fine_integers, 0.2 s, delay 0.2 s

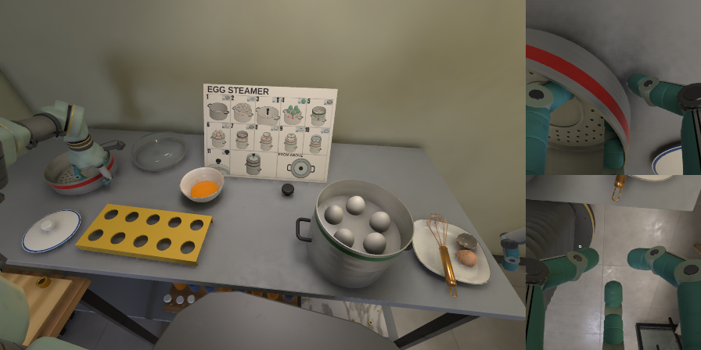R 349 -343 218, -1 0 -100, -31 -95 1, 30, tips 0 -23 146, 20 12 146, -20 12 146. L 499 670 28, 4 16 -99, -23 -96 -17, 29, tips 0 23 147, 20 -11 146, -20 -12 146. Base. Head 14 44. Camera 105 21 569, 70 17 -70, 24 -97 0
34893,-34331,21752,30979,-4878,-85,3033,0,-2345,14644,1952,1182,14629,-2008,1164,14646,49929,66967,2799,-29536,3512,-262,2950,0,2295,14654,1950,-1125,14644,-1966,-1151,14649,0,0,0,2433,7687

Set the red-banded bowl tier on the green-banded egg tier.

34902,-34343,21745,30994,-4881,-89,3045,0,-2358,14611,1958,1193,14624,-1995,1197,14683,49938,66957,2717,-29531,3505,-273,2120,0,1795,14654,1543,-937,14644,-1566,-951,14649,-2,-21,-2,2442,7687
